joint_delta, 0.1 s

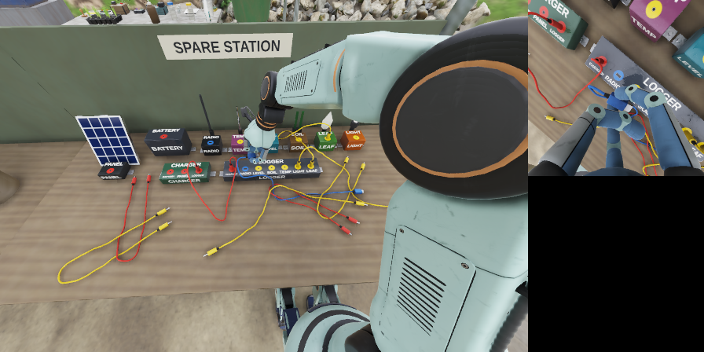R joints -19 15 95 17 50 91, 473 230 126, 8 32 -94, 14 -94 -31, 21, tips 0 29 102, 12 -1 143, -15 2 145. Torso joints 141. Base. Head -3 54. Camera 57 206 581, 58 -3 -81, -5 -100 0

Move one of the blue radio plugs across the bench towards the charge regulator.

R480487506455520377485t500500500i481500491m520497489 B500500500 E500499
